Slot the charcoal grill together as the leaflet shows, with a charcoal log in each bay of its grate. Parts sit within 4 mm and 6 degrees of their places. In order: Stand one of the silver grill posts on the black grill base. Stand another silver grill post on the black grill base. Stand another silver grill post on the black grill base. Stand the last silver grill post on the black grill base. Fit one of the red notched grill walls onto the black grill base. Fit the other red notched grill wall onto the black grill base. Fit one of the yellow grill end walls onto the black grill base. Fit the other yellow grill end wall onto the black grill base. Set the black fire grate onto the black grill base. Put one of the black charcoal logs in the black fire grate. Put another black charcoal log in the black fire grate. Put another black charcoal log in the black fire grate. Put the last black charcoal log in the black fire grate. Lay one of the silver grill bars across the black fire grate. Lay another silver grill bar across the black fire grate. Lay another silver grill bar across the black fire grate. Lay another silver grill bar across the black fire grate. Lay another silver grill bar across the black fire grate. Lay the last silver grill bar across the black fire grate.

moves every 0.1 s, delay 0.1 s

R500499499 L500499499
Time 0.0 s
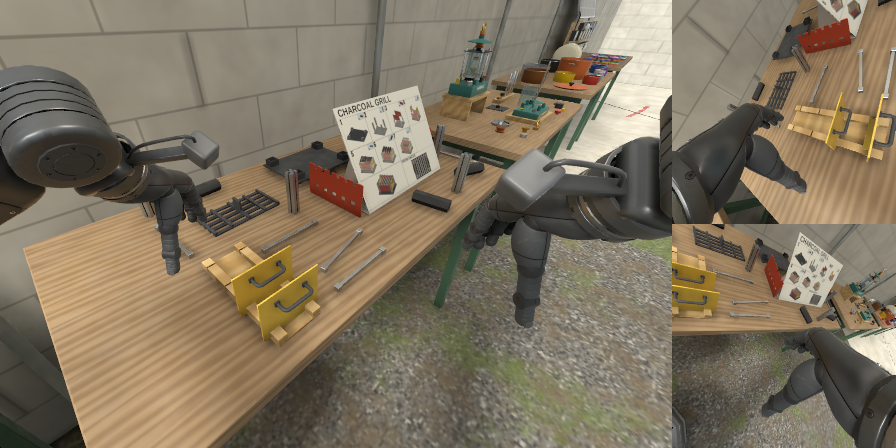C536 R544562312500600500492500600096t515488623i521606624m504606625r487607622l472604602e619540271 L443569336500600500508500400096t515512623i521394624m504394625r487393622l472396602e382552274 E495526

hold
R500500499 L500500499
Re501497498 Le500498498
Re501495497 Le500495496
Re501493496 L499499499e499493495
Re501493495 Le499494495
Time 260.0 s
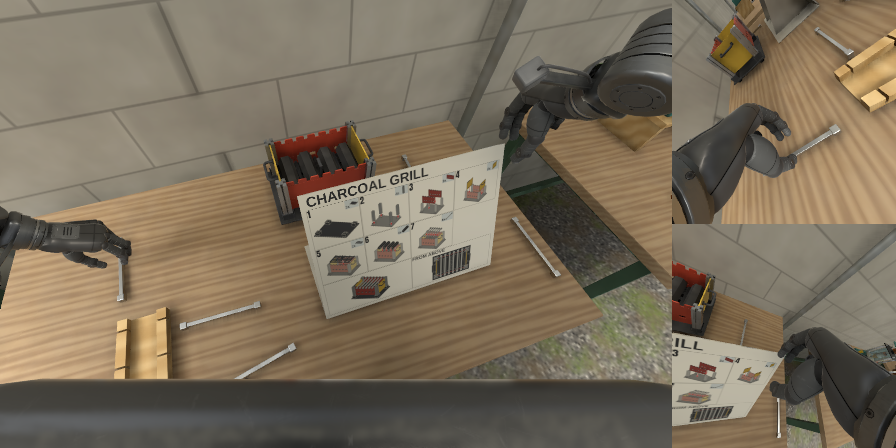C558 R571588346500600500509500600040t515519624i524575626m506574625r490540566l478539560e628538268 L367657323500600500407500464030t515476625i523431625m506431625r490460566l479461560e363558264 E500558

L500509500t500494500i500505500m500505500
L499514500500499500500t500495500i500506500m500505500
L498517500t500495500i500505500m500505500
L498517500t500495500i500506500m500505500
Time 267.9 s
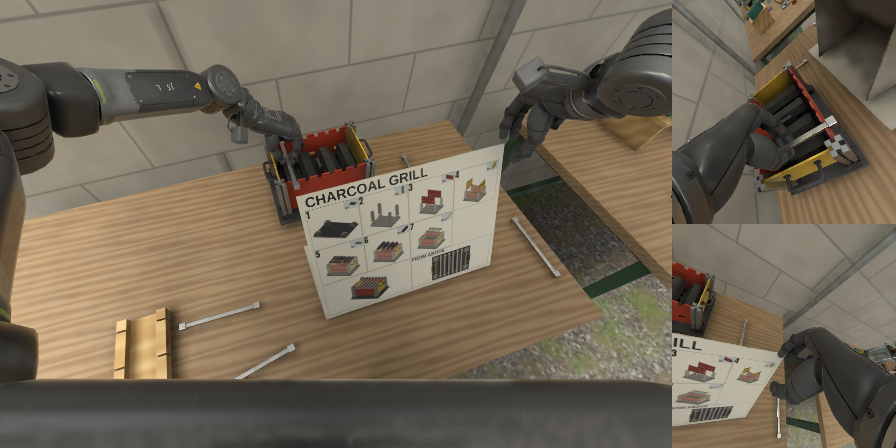C558 R571589345500600500509500600040t515519624i524575626m506574625r490540566l478539560e628538267 L467630379500600501406500465004t516464624i523445626m506444625r490457556l478459551e407549313 E500558

L499491499
hold
hold
hold
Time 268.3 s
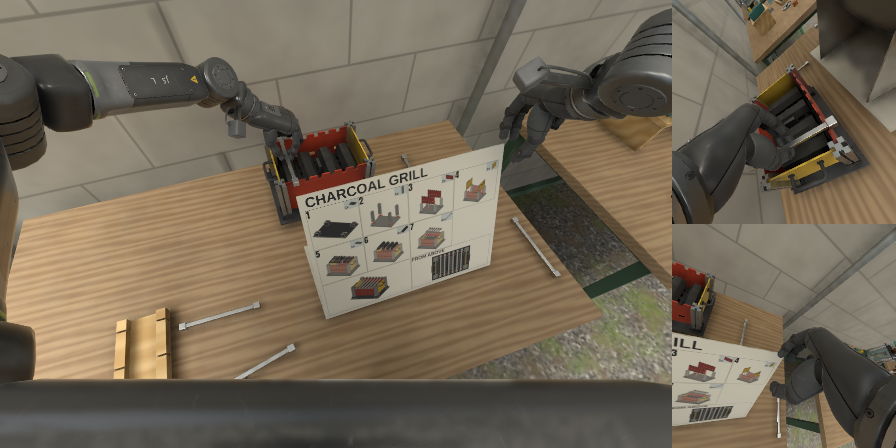C558 R571588345500600500509500600040t515519624i524575626m506574625r490540566l478539560e628538267 L467628379500600501406500465004t516464624i523445626m506444625r490457556l478459551e407547313 E500558

hold
Lt500490497m500503499
hold
hold
hold
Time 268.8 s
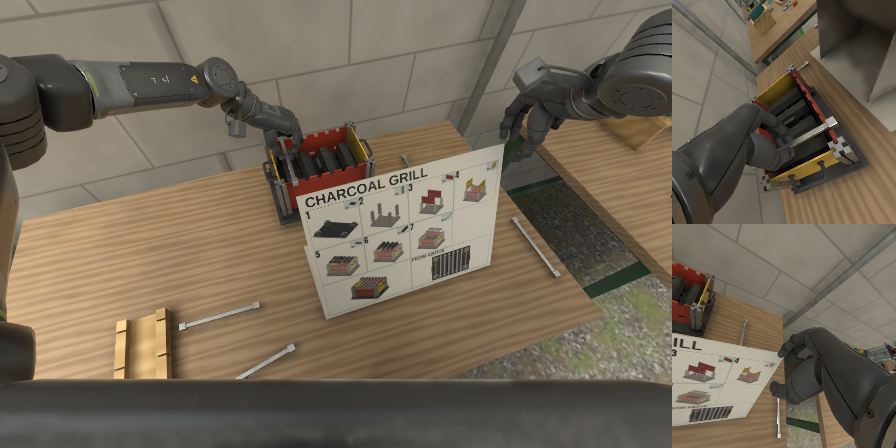C558 R571588345500600500509500600040t515519624i524575626m506574625r490540566l478539560e628538267 L467628379500600501406500465004t515463624i523445626m506444625r490457556l478459551e407547313 E500558

L500499499
L500500499500499500500
L501502499
L500505499501499500500
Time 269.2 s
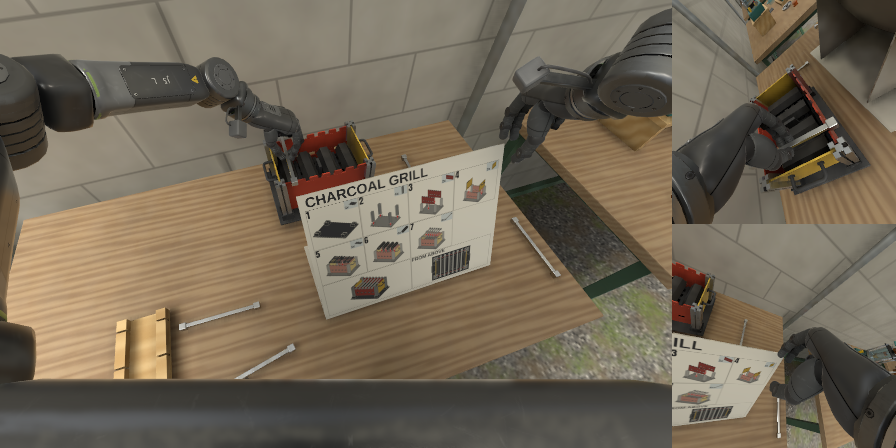C558 R571588345500600500509500600040t515519624i524575626m506574625r490540566l478539560e628538267 L467628379500600501406500465004t515463624i523445626m507444625r490457556l478459551e407547313 E500558

L500507499
L499508499
L499507499
L499505499
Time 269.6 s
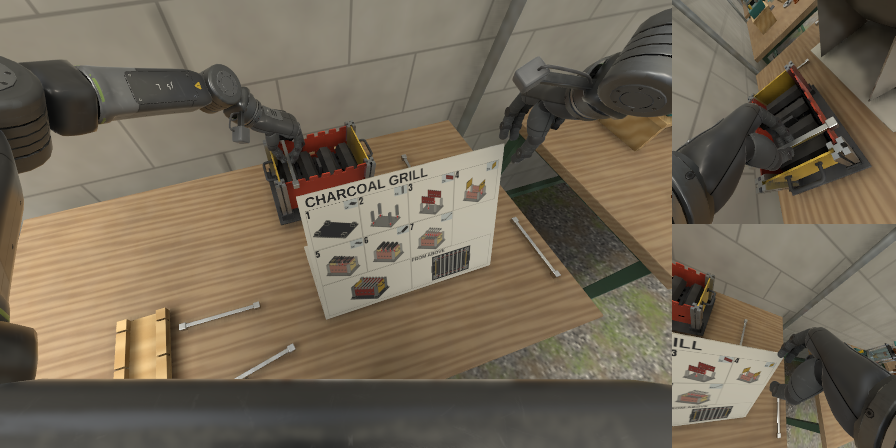C558 R571588345500600500509500600040t515519624i524575626m506574625r490540566l478539560e628538267 L467631379500600501407500464004t515463624i523445626m507444625r490457556l478459551e407549313 E500558

L499502499
hold
hold
hold
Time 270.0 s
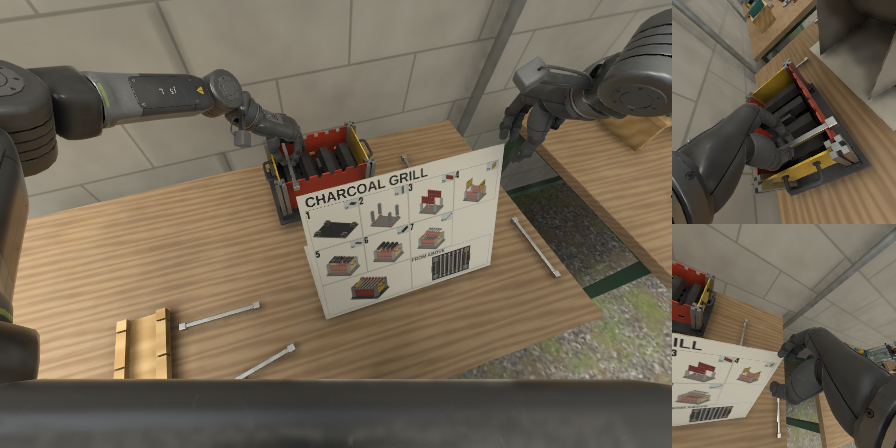C558 R571588345500600500509500600040t515519624i524575626m506574625r490540566l478539560e628538267 L467633379500600501407500464004t515463624i523445626m507444625r490457556l478459551e408550313 E500558

L499498499t501495499i500502499m500502499
L499496499t500501500i500501500m500501500
L499492498i500499500m500499500
L499487496500501500500t500501500i500498500m500498500
L498481489500504500500t500502500i500497500m500497500
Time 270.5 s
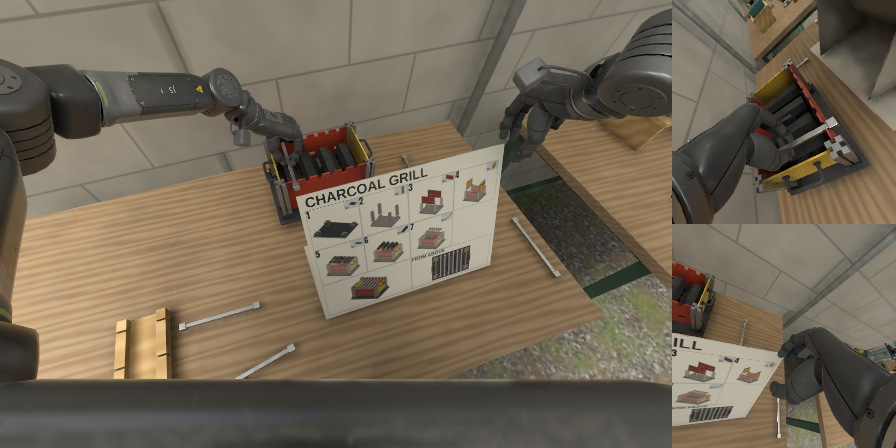C558 R571588345500600500509500600040t515519624i524575626m506574625r490540566l478539560e628538267 L467632379500600501407500464006t515465625i524444626m507443626r490457556l478459551e407549313 E500558

L497479479500507500500t500506500i500492500m500493500r500502503l500500502
L496481465500512500500t500511500i500488500m500489500r500501503l500501503e480482489
L494487453500516500500r500502506l501502506e475484485
L493492444499519500500r500500504l500501504e473489483
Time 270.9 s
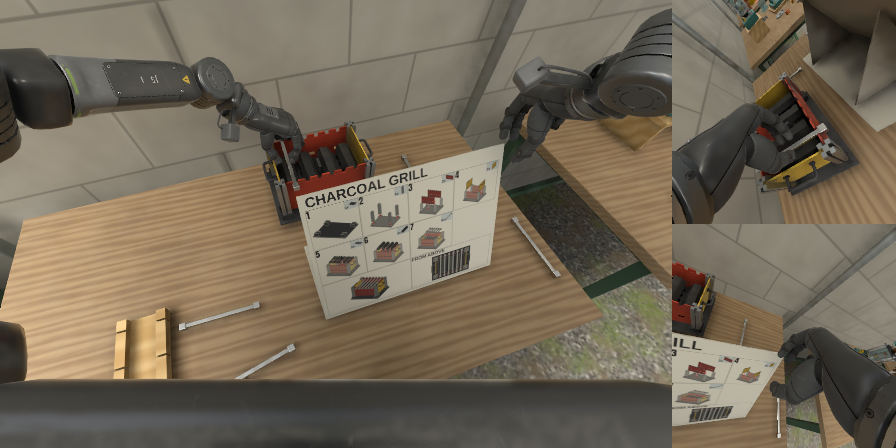C558 R571588345500600500509500600040t515519624i524575626m506574625r490540566l478539560e628538267 L467624372500600502404500473018t515470625i523437626m507436625r490458558l478459552e402543310 E500558

L493495441499520500500r500501503e474491482
L493500440499521500500r500500502l500500502
L493504439499521500500r500500502
L493507440499521500500r500500502
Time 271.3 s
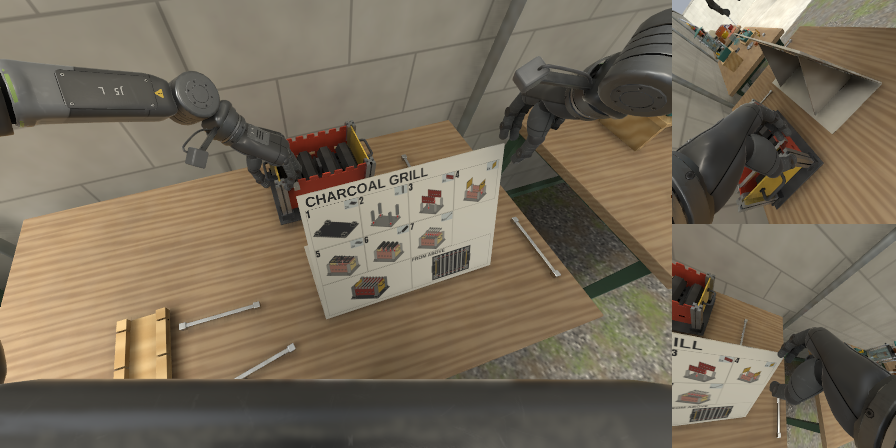C558 R571588345500600500509500600040t515519624i524575626m506574625r490540566l478539560e628538267 L464623350500600502400500499030t515476625i523431626m507431625r490459563l478460557e392539304 E500558

L493510440499521500500r500500502l501500502
L493512440499521500500
L494513441499521500500r500501501e484510487
L494514441499521500500r500501501e486515488
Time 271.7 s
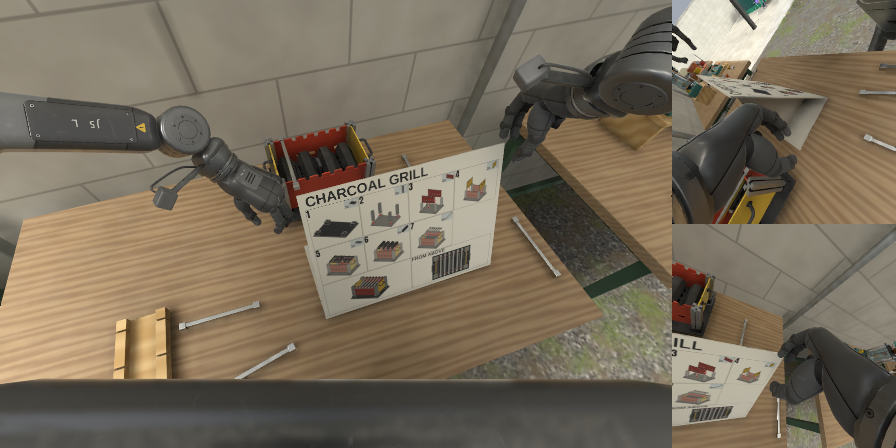C558 R571588346500600500509500600040t515519624i524575626m506574625r490540566l478539560e628538267 L462626327500600501404500527030t515476625i523431626m507431626r490459565l479461559e384540298 E500558

L493515441499521500500e486517488
L493518442499521500500e490519490
L494519444500521500500e492520492
L494524444500521500500e496524495
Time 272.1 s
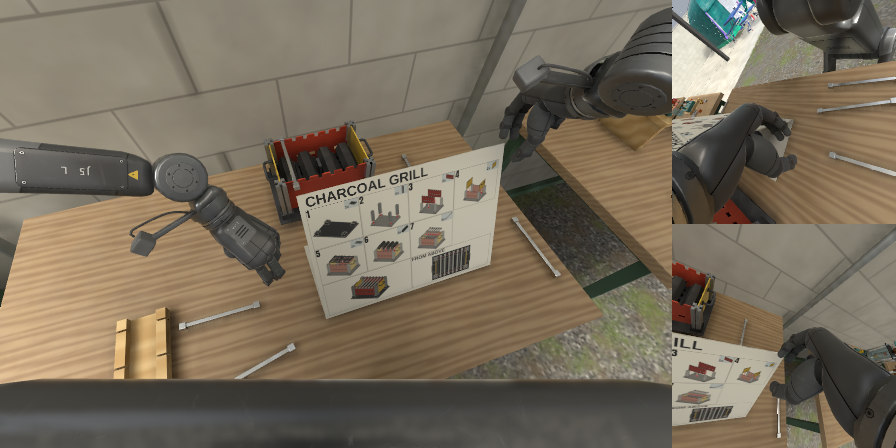C558 R571588346500600500509500600040t515519624i524575626m506574625r490540566l478539560e628538267 L459633304500600501415500553030t515476625i523431626m507431626r490460566l479461559e379546293 E500558

L494525446500521500500e499525497
L494528447499521500500e502529499
L495528450499520500500e504530500
L496527458499516500500e504531498
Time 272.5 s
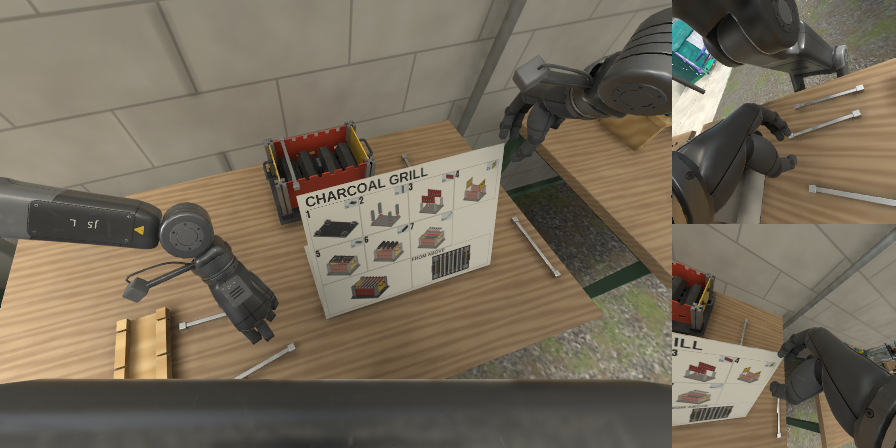C558 R571588346500600500509500600040t515519624i524575626m506574625r490540566l478539560e628538268 L457643282500600500434500575030t515476625i523431626m507431626r490460566l479461559e378556292 E500558

L497525467500513500500e505525500
L497522478500508500500
L498517489500504500500e504515499
L499510496e501512496
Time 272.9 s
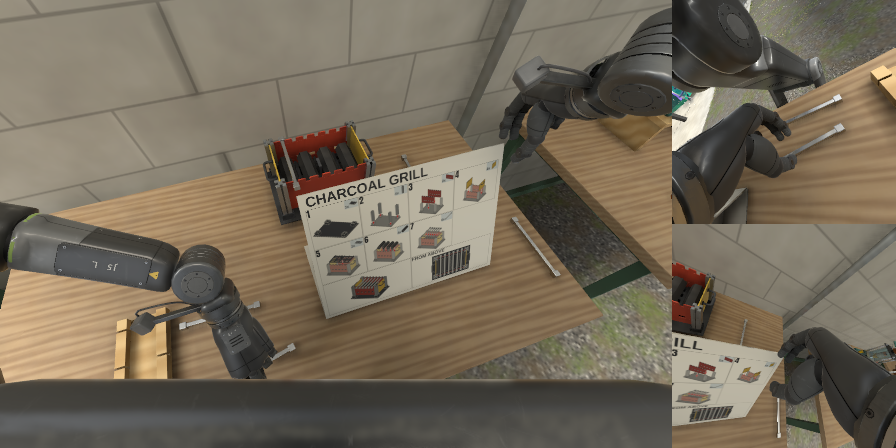C558 R571588346500600500509500600040t515519624i524575626m506574625r490540566l478539560e628538268 L456653269500600500450500586030t515476625i523431626m507431626r490460566l479461559e380566292 E500558

L500505499500501500500e499509496
hold
L499500500
hold
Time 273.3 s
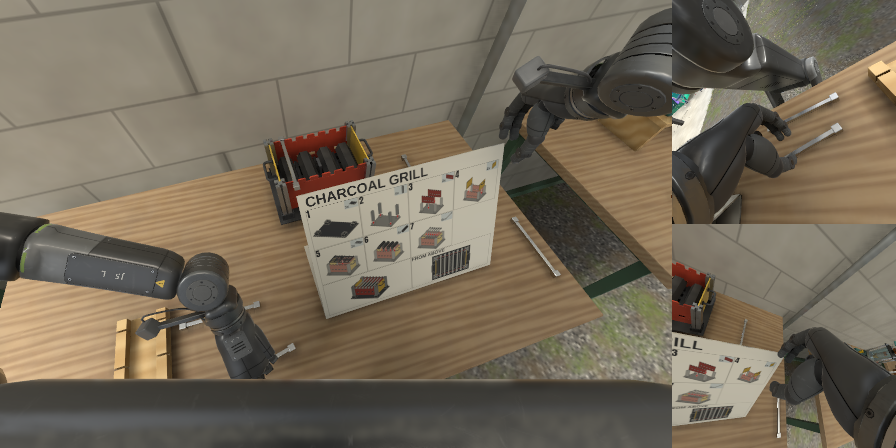C558 R571588346500600500509500600040t515519624i524575626m506574625r490540566l478539560e628538268 L456656268500600500451500587030t515476625i523431626m507431626r490460566l479461559e381570291 E500558

hold
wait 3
L500500501
hold
hold
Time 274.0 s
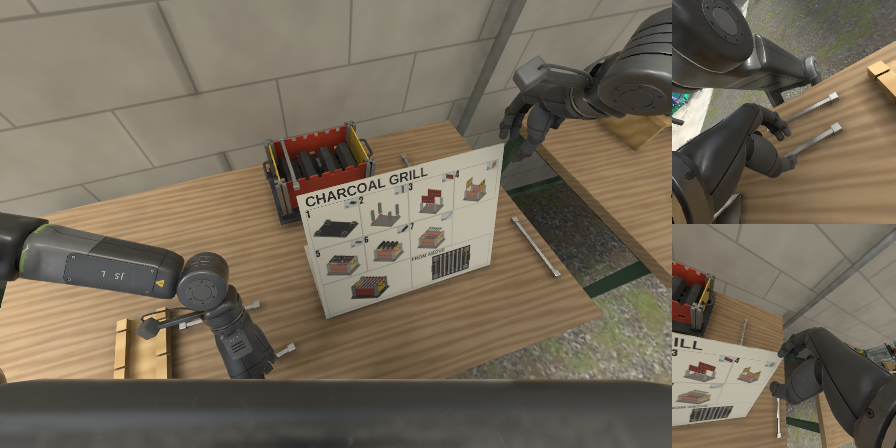C558 R571588346500600500509500600040t515519624i524575626m506574625r490540566l478539560e628538268 L456656268500600500451500587030t515476625i523431626m507431626r490460566l479461559e380570291 E500558

hold
L500501499t500494500i500506500m500506500
L500503499
L499509500t500494500i500506500m500506500
L499515500t500495500i500506500m500506500
L499519500t500495500i500506500m500506500
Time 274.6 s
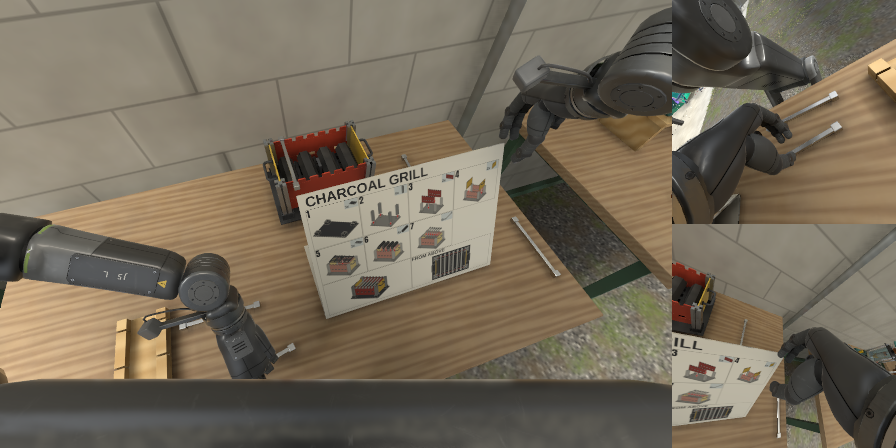C558 R571588346500600500509500600040t515519624i524575626m506574625r490540566l478539560e628538268 L456658268500600500451500587019t515471625i524437626m507436626r490460566l479461559e381571291 E500558

L499518500t500495500i500506500m500506500
L499513500t500495500i500506500m500506500
L499507500t500495500i500506500m500506500
L500502500t500498499m500501499
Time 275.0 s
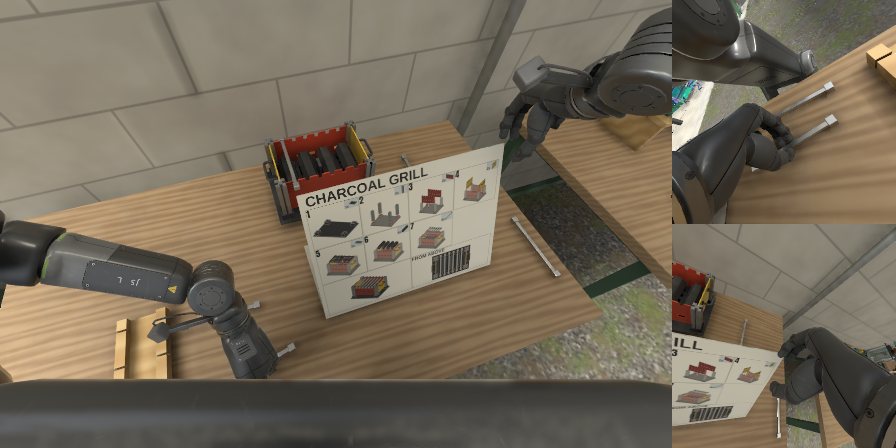C558 R571588346500600500509500600040t515519624i524575626m506574625r490540566l478539560e628538268 L456665268500600500451500587007t515465625i524443626m507443626r490460566l479461559e383575291 E500558

Lt501494498i499503498m499502498r500500499
Lt501489496i499504497m499503497r500500497l500500497
hold
Lt501490497r500500497
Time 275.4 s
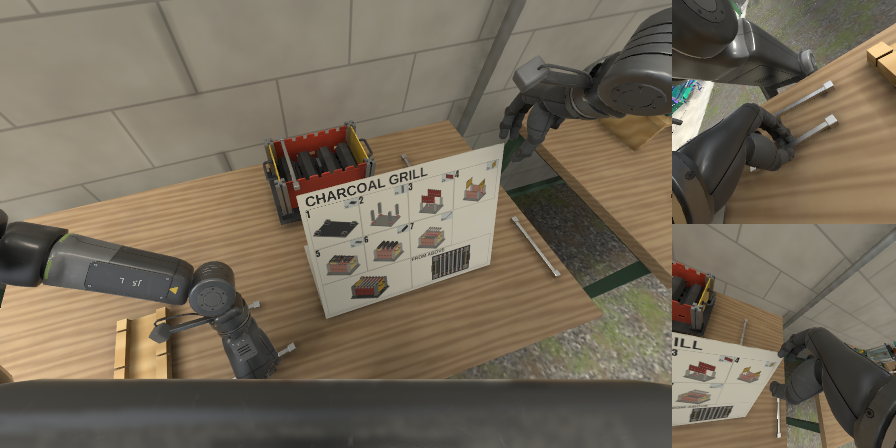C558 R571588346500600500509500600040t515519624i524575626m506574625r490540566l478539560e628538268 L456665268500600500451500587004t515465624i524445626m506445625r490460565l479461559e383575291 E500558

Li499505499m500504499r500500497l501499498
Lr500500497l501499498
hold
Lr500500497l500500498
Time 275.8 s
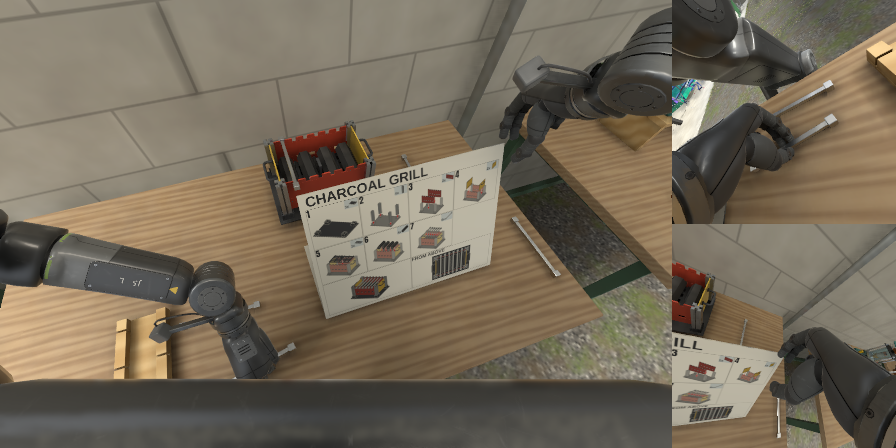C558 R571588346500600500509500600040t515519624i524575626m506574625r490540566l478539560e628538268 L456665268500600500451500587004t515464624i524445626m506445625r490460561l479460555e383575291 E500558

L499498501500499500500
L498494503r500499497l500500498
L496487510500497500500
L493480519500495500500l500499498
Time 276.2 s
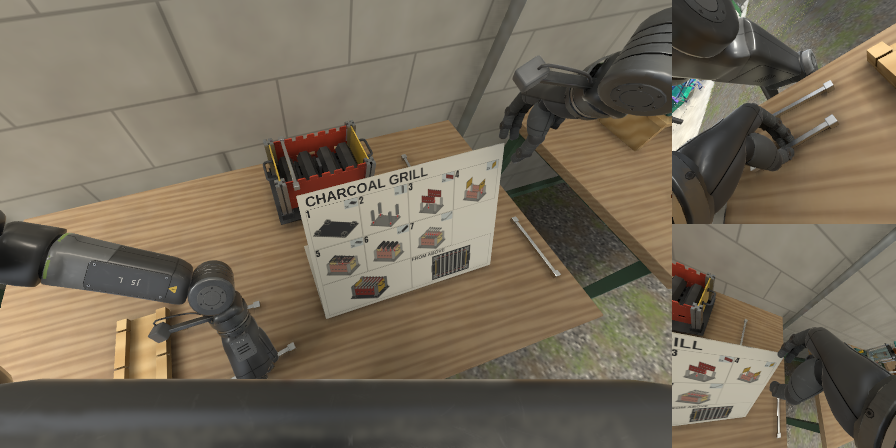C558 R571588346500600500509500600040t515519624i524575626m506574625r490540566l478539560e628538268 L455665269500600500450500587004t515464624i524445626m506445626r491460558l479460553e382574291 E500558

L489475531500493500500
L485473541500490500500r499499499
L483473549500488500500
L482473552500487500500
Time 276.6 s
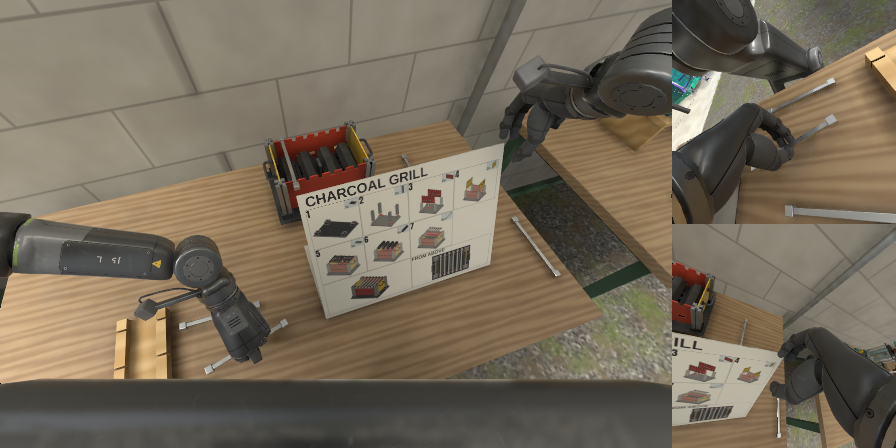C558 R571588346500600500509500600040t515519624i524575626m506574625r490540566l478539560e628538268 L452656280500600500443500582004t515464624i524445626m506445626r490459557l478459551e377567288 E500558

L486473552500487500500r500498499e494482497
L491472552500486500500e499485502
L500472551500484501500e503488507
L510471549500483501500e507489512
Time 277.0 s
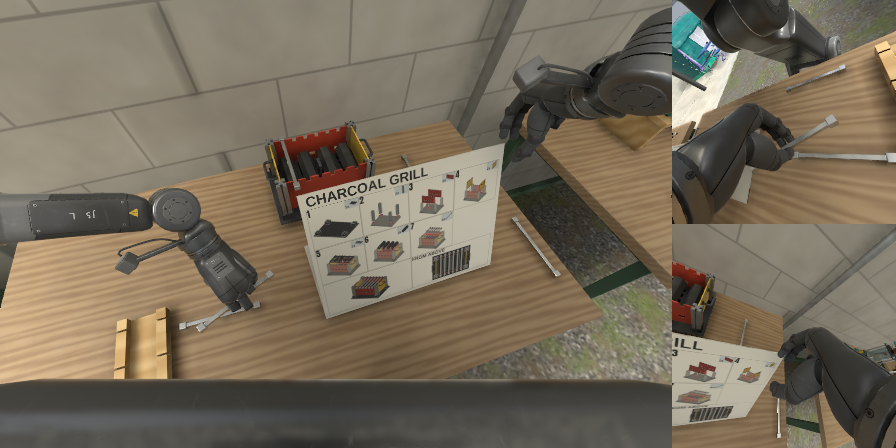C558 R571588346500600500509500600040t515519624i524575626m506574625r490540566l478539560e628538268 L446646300501600500429501570004t515464624i524445626m506445626r490457556l478459551e374560286 E500558

L519471547500482500500e511491516
L523470547501482500500e514489519
L525470547501481500500
L526469547501481500500
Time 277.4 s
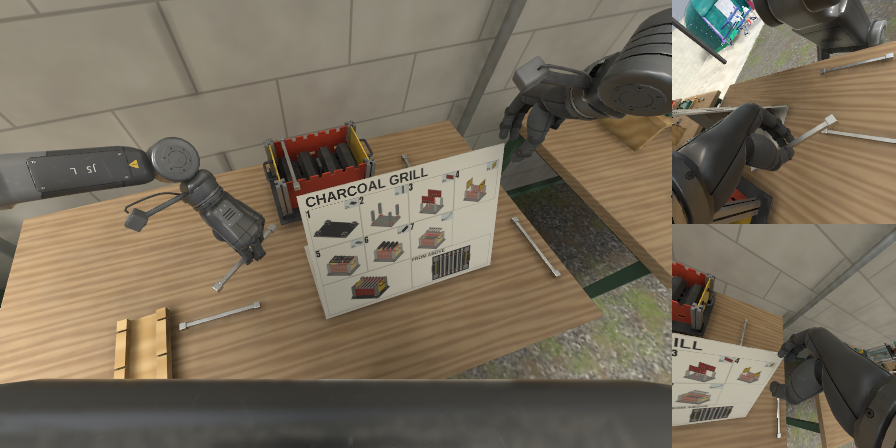C558 R571588346500600500509500600040t515519624i524575626m506574625r490540566l478539560e628538267 L452635320500600499414500551004t515464624i524445626m506445626r490457556l478459551e378556291 E500558

L526469547500481500500
L526469547500481500500
L525472547501481500500
L523475548501481500500
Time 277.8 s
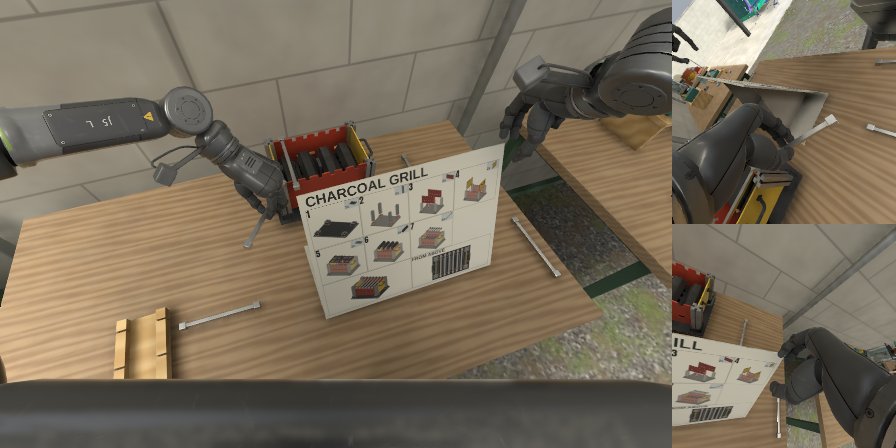C558 R571588345500600500509500600040t515519624i524575626m506574625r490540566l478539560e628538267 L463623339500600499404500527004t515464624i524445626m506445626r490457556l478459551e386552299 E500558

L519483549501481500500
L516491550501480500500
L512500551501480500500
L509506551501480500500
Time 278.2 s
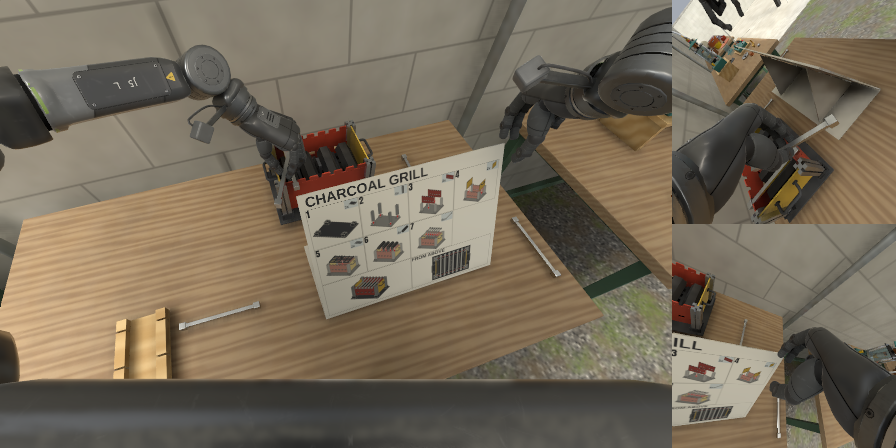C558 R571588345500600500509500600040t515519624i524575626m506574625r490540566l478539560e628538267 L471616358500600499400500501004t515464624i524445626m506445626r490457556l478459551e396549307 E500558

L507511547501481500500
L506514540501484500500
L503516529501488500500
L501518517501493500500
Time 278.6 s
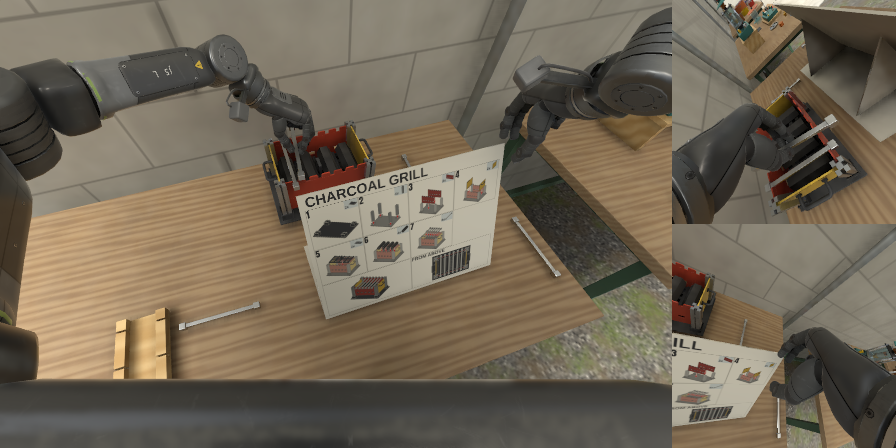C558 R571588345500600500509500600040t515519624i524575626m506574625r490540566l478539560e628538267 L474619377500600499403500476004t515464624i524445626m506445626r490457556l478459551e407552313 E500558

L499517507501496500500
L499514501
L498510499
L499506499
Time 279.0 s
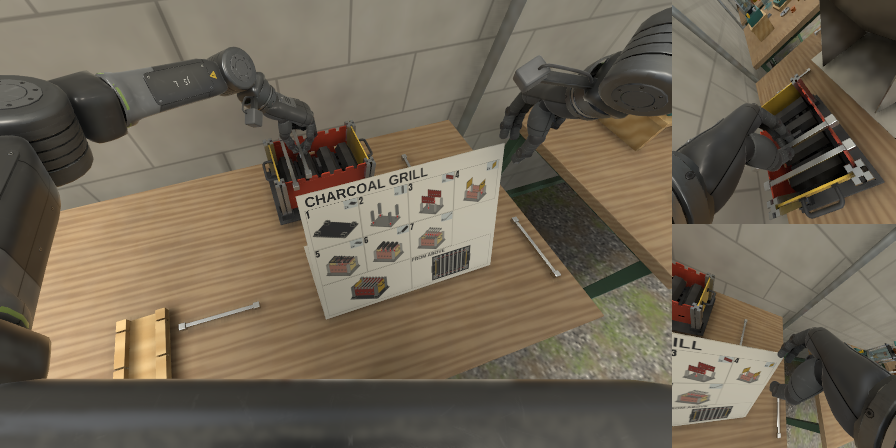C558 R571588345500600500509500600040t515519624i524575626m506574625r490540566l478539560e628538267 L475626382500600500405500468004t515464624i524445626m506445626r490457556l478459551e411556314 E500558

hold
hold
hold
hold
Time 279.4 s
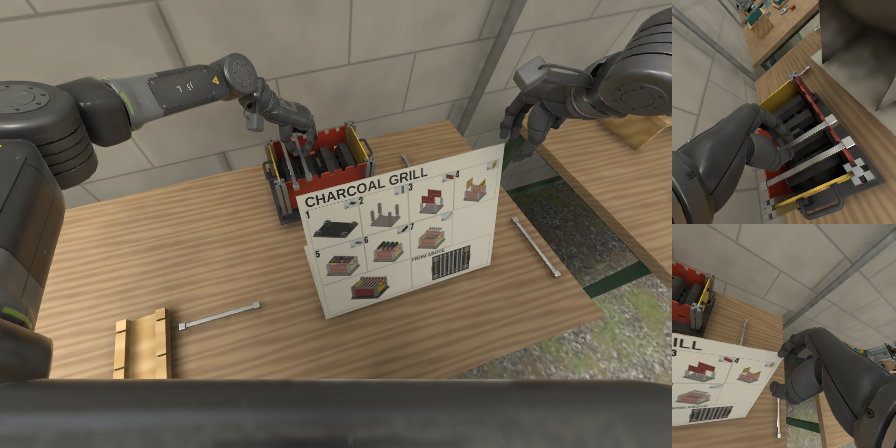C558 R571588345500600500509500600040t515519624i524575626m506574625r490540566l478539560e628538267 L475628382500600500405500468004t515464624i524445626m506445626r490457556l478459551e412557314 E500558

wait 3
Lt500491497i498506497
L498498498
hold
Li499504498
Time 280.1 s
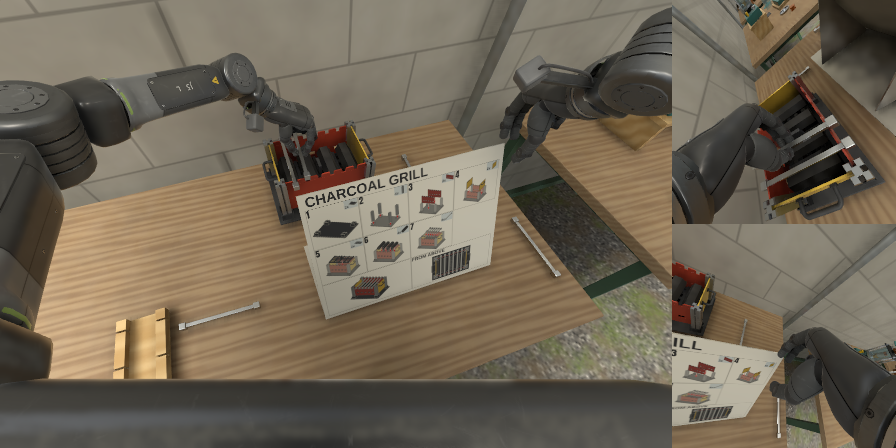C558 R571588345500600500509500600040t515519624i524575626m506574625r490540566l478539560e628538267 L475628382500600500405500469004t514464624i523446625m506445626r490457556l478459551e411557314 E500558

hold
hold
L499499498501499501500
L499499498503498501500
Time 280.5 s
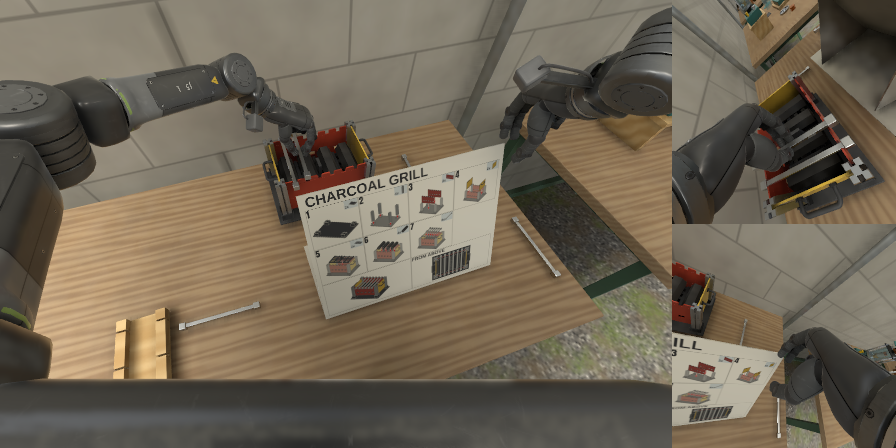C558 R571588345500600500509500600040t515519624i524575626m506574625r490540566l478539560e628538267 L475628382500600500405500468004t514464624i523445625m506445626r490457556l478459551e411557314 E500558

L498498498503497501500
L498498498503497500500
hold
L499498498
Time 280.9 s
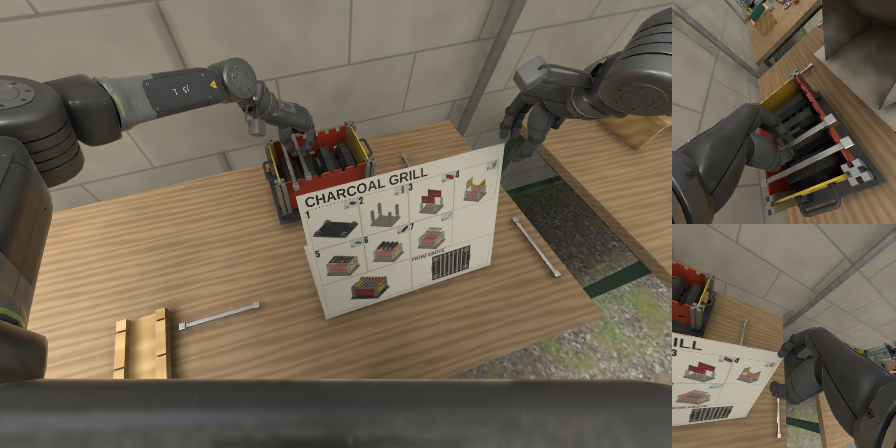C558 R571588345500600500509500600040t515519624i524575626m506574625r490540566l478539560e628538267 L475628382499600504406500465004t514464624i523445625m506445626r490457556l478459551e409556314 E500558

hold
hold
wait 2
L499499499501501501500
L500500499
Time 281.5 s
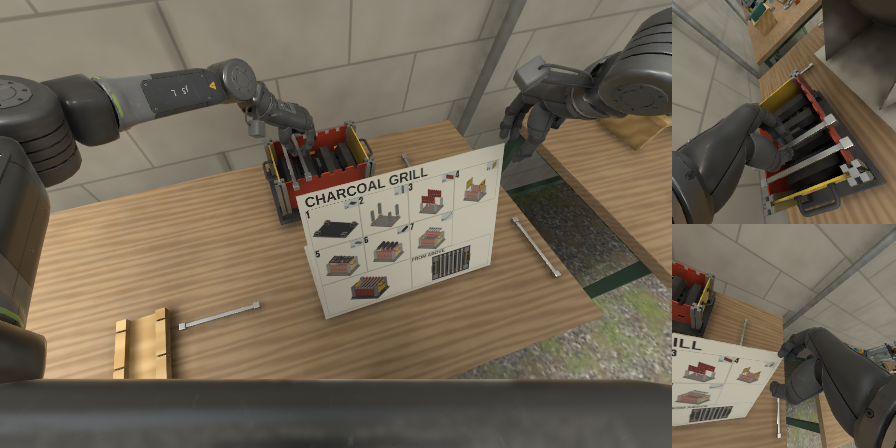C558 R571588345500600500509500600040t515519624i524575626m506574625r490540566l478539560e628538267 L475628382499600504406500465004t514464624i523445625m506445626r490457556l478459551e409555314 E500558

L500501499502501501500
L500504499
L499507499
L499508499
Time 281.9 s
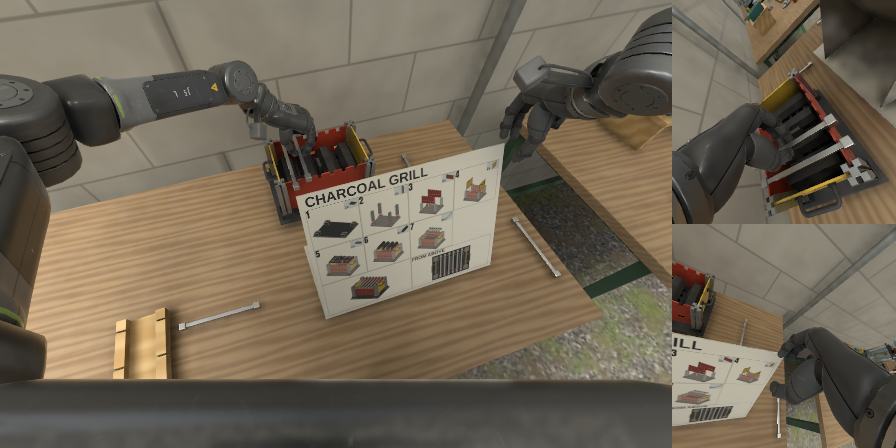C558 R571588345500600500509500600040t515519624i524575626m506574625r490540566l478539560e628538267 L475629382498600506406500466004t514464624i523445625m506445626r490457556l478459551e409555314 E500558

L499507499
L500505499
hold
Lt502491497i500504499m500505497
